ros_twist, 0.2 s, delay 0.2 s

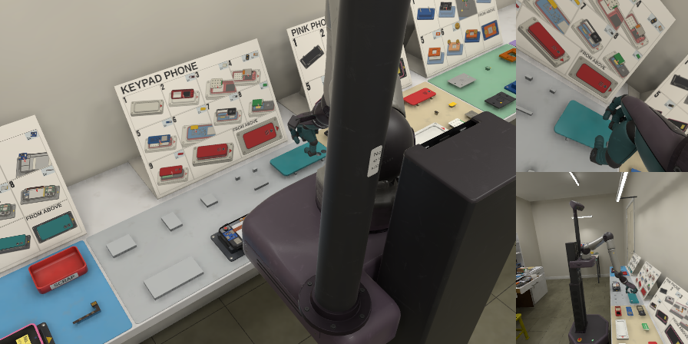R 522 -249 51, 0 0 -100, 100 -8 0, 19, tips 17 23 106, 17 70 108, 6 43 74, -10 40 66, -21 39 60. Base. Camera -321 424 904, 64 -40 -66, -55 -84 -2

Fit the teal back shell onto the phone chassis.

twist: {linear: {x: 0.003, y: -0.004, z: -0.001}, angular: {x: 0.00, y: 0.00, z: 0.00}}
gripper: {position: 0.019}
thumb: {thumb_x: 0.000, thumb_y: 0.000, thumb_z: 0.000}
index: {index_x: 0.000, index_y: 0.000, index_z: 0.000}
middle: {middle_x: 0.000, middle_y: 0.000, middle_z: 0.000}
ring: {ring_x: 0.000, ring_y: 0.000, ring_z: 0.000}
little: {little_x: 0.000, little_y: 0.000, little_z: 0.000}
cmd_vel: {linear: {x: 0.000, y: 0.000}, angular: {z: 0.00}}
